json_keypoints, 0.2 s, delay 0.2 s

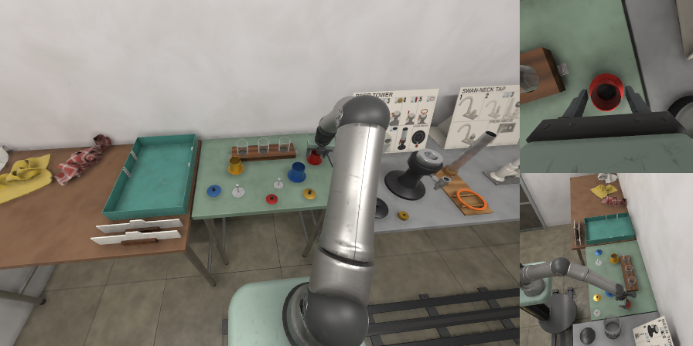R 675 -194 44, 25 -6 -97, -21 -98 0, 70. Base. Camera 10 143 725, 64 -6 -76, -9 -100 0
{"arm": {"points": [644.4, -187.1, 159.4, 684.3, -149.8, 43.5, 665.6, -237.6, 43.6]}, "base": [0.0, 0.0, 0.000]}

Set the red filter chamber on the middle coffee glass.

{"arm": {"points": [644.5, -187.1, 157.3, 681.3, -164.5, 41.5, 668.9, -223.0, 41.5]}, "base": [0.0, -0.1, 0.000]}
